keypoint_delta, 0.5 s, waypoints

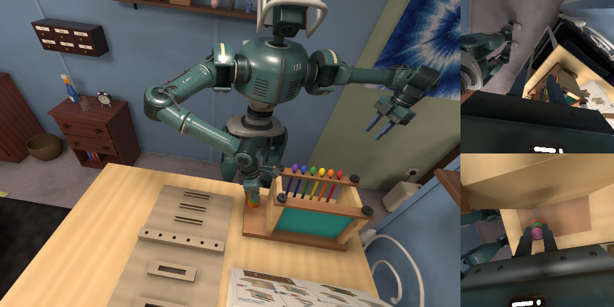R 154 634 455, 32 95 -4, -12 0 -99, 21. L 561 425 606, -20 98 -4, 22 0 -97, 39. Base. Camera 719, 6 69 72, 100 -9 0

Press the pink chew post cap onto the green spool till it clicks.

R501499498495501481500501522 L500500498500500501500500501 B500500500
